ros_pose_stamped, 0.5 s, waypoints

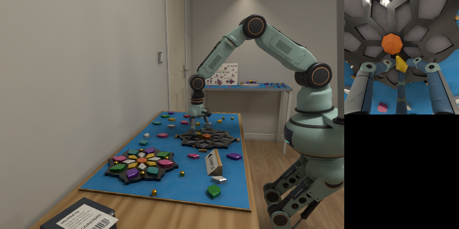R 505 142 37, 0 0 -100, 96 28 -1, 28, tips 0 -23 146, 19 11 147, -19 10 147. Base. Camera 359 1228 433, 24 -94 -26, -97 -24 -3
pose: {position: {x: 0.5053, y: 0.1425, z: 0.0370}, orientation: {x: -0.599, y: -0.801, z: 0.003, w: 0.000}}
gripper: {position: 0.0282}
thumb: {thumb_x: 0.0000, thumb_y: -0.0230, thumb_z: 0.1464}
index: {index_x: 0.0189, index_y: 0.0106, index_z: 0.1467}
middle: {middle_x: -0.0189, middle_y: 0.0105, middle_z: 0.1467}
base: {forward: 0.0000, left: 0.0000, turn_left: 0.000}

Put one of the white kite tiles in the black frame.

pose: {position: {x: 0.5043, y: 0.1320, z: 0.0596}, orientation: {x: -0.596, y: -0.803, z: 0.003, w: 0.000}}
gripper: {position: 0.0325}
thumb: {thumb_x: 0.0000, thumb_y: -0.0233, thumb_z: 0.1462}
index: {index_x: 0.0220, index_y: 0.0122, index_z: 0.1465}
middle: {middle_x: -0.0222, middle_y: 0.0120, middle_z: 0.1466}
base: {forward: -0.0002, left: 0.0000, turn_left: 0.000}
